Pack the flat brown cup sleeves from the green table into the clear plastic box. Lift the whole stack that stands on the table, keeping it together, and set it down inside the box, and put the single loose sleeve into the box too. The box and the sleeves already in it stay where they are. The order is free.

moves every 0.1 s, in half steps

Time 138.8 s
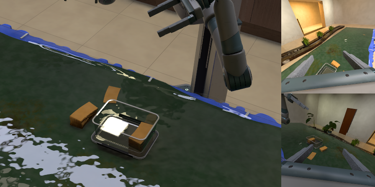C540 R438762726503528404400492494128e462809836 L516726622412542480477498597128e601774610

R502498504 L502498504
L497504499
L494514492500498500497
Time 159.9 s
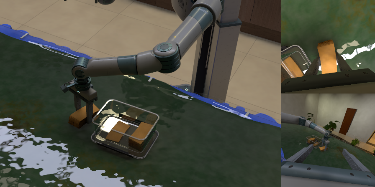C540 R438762726503529404400492494128e462809837 L448848623500600500429500570060e532762621

L502496504500522500500
L501496502500516500500
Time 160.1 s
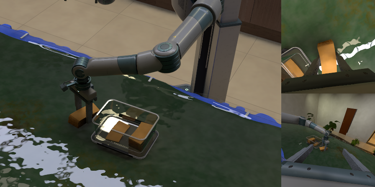C540 R438762727503529404400492494128e462809837 L448848623500600500434500575060e532762621

hold
hold
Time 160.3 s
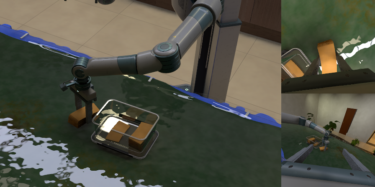C540 R438762727503529404400492494128e462809837 L448848623500600500435500576060e532762621

hold
L501498502500500500490
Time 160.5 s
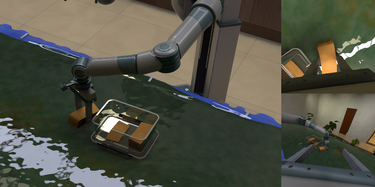C540 R438762727503529404400492494128e462809837 L448848623500600500436500576060e532762621

L501498502500500500490
L501498502500500500490
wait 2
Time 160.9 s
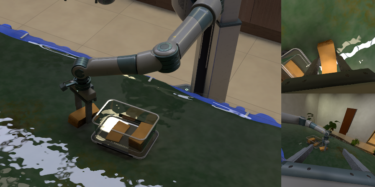C540 R438762727503529404400492494128e462809837 L448848623500600500436500576059e532762621

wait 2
L502488504
L502478504
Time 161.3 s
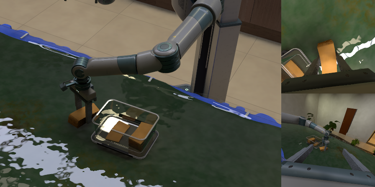C540 R438762726503529404400492494128e462809837 L448847623500600500436500576059e532762621

L501466502
L503460501
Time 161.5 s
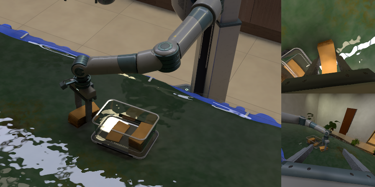C540 R438762726503529404400492494128e462809837 L448845623500600500436500576059e532761621

L503466501
hold
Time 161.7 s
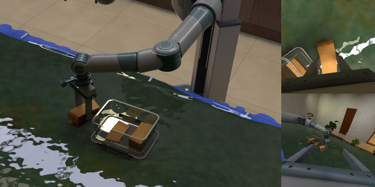C540 R438762727503529404400492494128e462809837 L448842623500600500436500576059e532760621

hold
hold
hold
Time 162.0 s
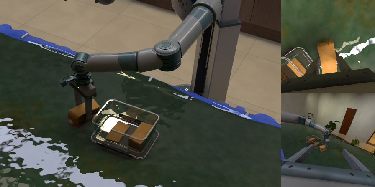C540 R438762726503529404400492494128e462809837 L448842623500600500436500576059e532759620

L501504502500504500500
L501512502500506500500
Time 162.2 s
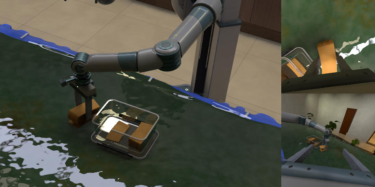C540 R438762727503529404400492494128e462809837 L448842623500600500436500577059e532759621

L502520504500508500500
L502524504498508501500e492510506
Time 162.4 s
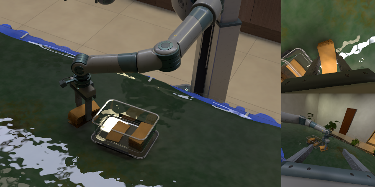C540 R438762727503529404400492494128e462809837 L448844623500600501438500578059e532760621

L502522504e488506506
L501518502
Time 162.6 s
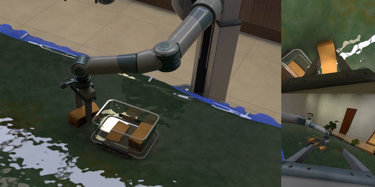C540 R438762726503529404400492494128e462809837 L448846623500600500439500579059e532760621

L501512502
hold
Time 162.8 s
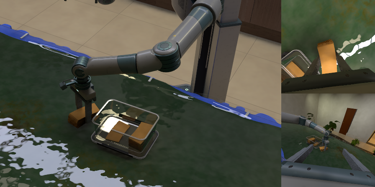C540 R438762727503529404400492494128e462809837 L448847623500600500439500580059e532761621

hold
hold
hold
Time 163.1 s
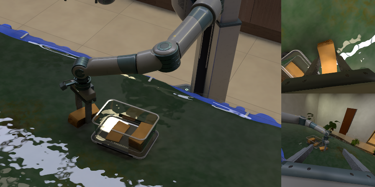C540 R438762726503529404400492494128e462809837 L448848623500600500439500580059e532761621

L501496502500500500510
hold
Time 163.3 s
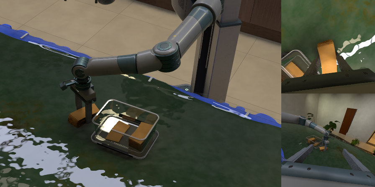C540 R438762727503529404400492494128e462809837 L448848623500600500439500580069e532761621

hold
hold
L502500504
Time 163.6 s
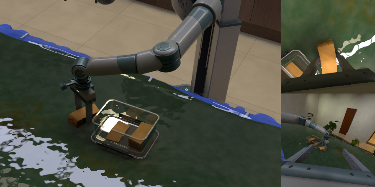C540 R438762727503529404400492494128e462809837 L448848623500600500439500580069e532761621

L502504504
L502506504
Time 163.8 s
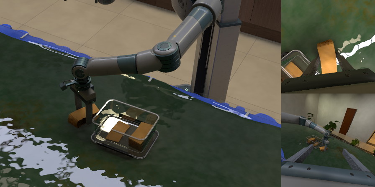C540 R438762727503529404400492494128e462809837 L448848623500600500439500580069e532761621

hold
hold
hold
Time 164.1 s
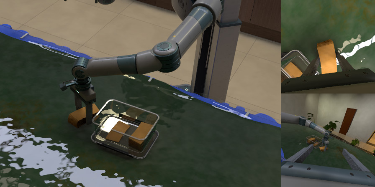C540 R438762727503529404400492494128e462809837 L448848623500600500439500580069e532761621

L503498501500500500489
hold
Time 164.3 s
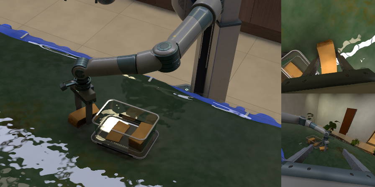C540 R438762727503529404400492494128e462809837 L448848623500600500439500580060e532761621

hold
hold
L501498502500502500500
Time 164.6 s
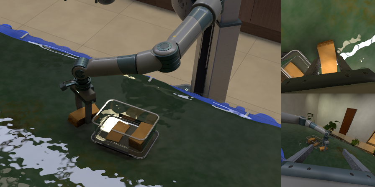C540 R438762727503529404400492494128e462809837 L448848623500600500439500580059e532761621

L501496502500504500500
L501496502500508500500
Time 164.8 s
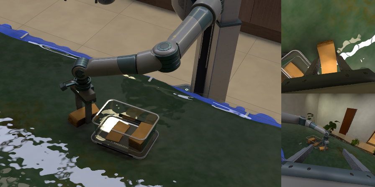C540 R438762727503529404400492494128e462809837 L448848623500600500440500580059e532761621

L501496502500512500500
L501494502500512500500
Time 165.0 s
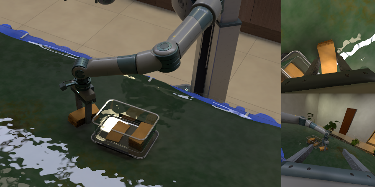C540 R438762726503529404400492494128e462809837 L448848623500600500442500581059e532761621

hold
hold
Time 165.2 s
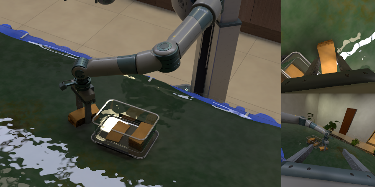C540 R438762726503529404400492494128e462809837 L448848623500600500445500583059e532761621

hold
hold
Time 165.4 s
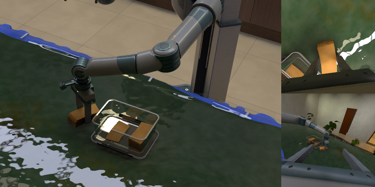C540 R438762726503529404400492494128e462809837 L448848623500600500445500583059e532761621

L501498502500500500490
L501498502500500500490
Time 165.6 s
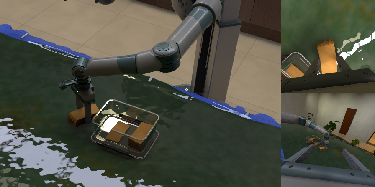C540 R438762726503529404400492494128e462809837 L448848623500600500445500583059e532761621

L501498502500500500490
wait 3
L503494501
L503484501
